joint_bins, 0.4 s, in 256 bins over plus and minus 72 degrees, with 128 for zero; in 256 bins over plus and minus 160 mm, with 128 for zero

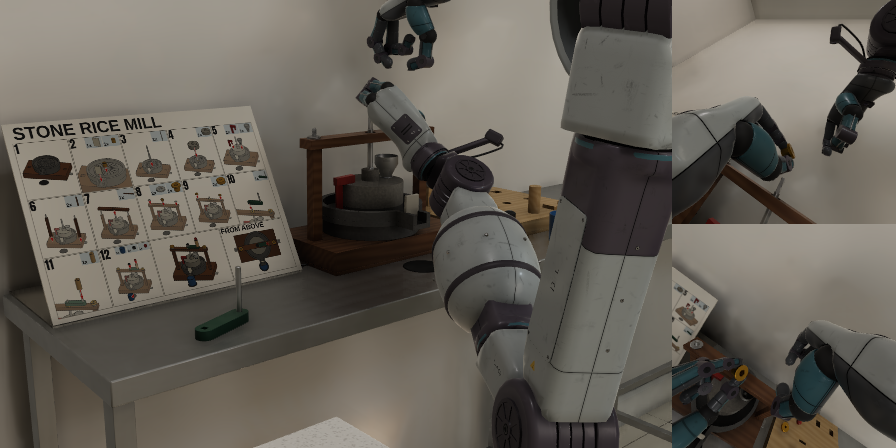R joints 147 40 -112 115 70 -64 75, 732 -66 324, 5 0 -100, 99 10 5, 21, tips 24 29 134, 25 87 135, 9 54 93. L joints 33 4 -28 119 86 34 -45, 707 13 280, 92 -36 12, -18 -69 -70, 3, tips 22 -41 153, 24 -72 155, 9 -56 79. Torso joints 433. Base. Camera -373 957 419, 76 -60 -25, -62 -78 0

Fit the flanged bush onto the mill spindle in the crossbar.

128 128 128 128 128 128 128 46 128 128 128 128 128 128 128 128 128 136 128 117 126 144 158 136 0 128 128 128 128 128 128 128 128 128 128 128 128 128
